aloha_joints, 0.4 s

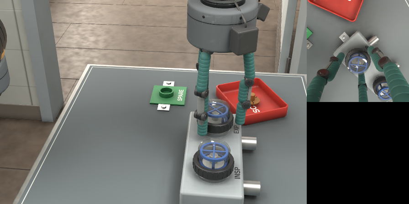R joints -14 0 26 98 -18 66 85, 571 127 71, 0 0 -100, 100 2 0, 65. Torso joints 696. Camera 558 -514 505, -12 83 -54, 99 13 -2
[-0.245, 0.001, 0.448, 1.712, -0.316, 1.152, 1.481, 0.51, 0.696]

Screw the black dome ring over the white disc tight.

[-0.130, -0.156, 0.451, 1.707, -0.307, 1.152, 0.667, 0.51, 0.696]
